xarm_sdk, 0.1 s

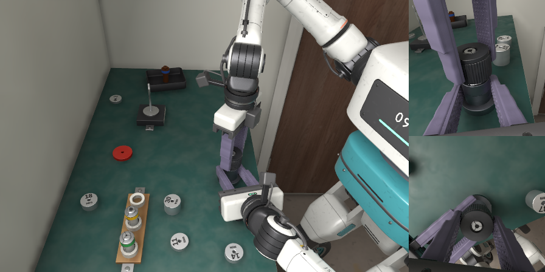R 397 -179 877, 0 0 -100, -79 -61 0, 49. L 397 -181 829, -9 -93 -34, -100 10 0, 42. Base. Camera 657 290 1428, -27 -69 -67, -94 33 4
right.set_servo_cartesian([396.7, -179.3, 876.7, -179.9, 0.2, -52.5])
right.set_gripper_position(328)
left.set_servo_cartesian([396.9, -180.9, 828.7, 179.8, -69.9, -95.3])
left.set_gripper_position(276)
base.move(0.0, 0.0, 0.0)

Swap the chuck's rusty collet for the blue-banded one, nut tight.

right.set_servo_cartesian([396.3, -180.3, 876.7, -179.9, 0.2, -80.5])
right.set_gripper_position(262)
left.set_servo_cartesian([396.7, -180.7, 829.8, 180.0, -69.8, -95.5])
left.set_gripper_position(209)
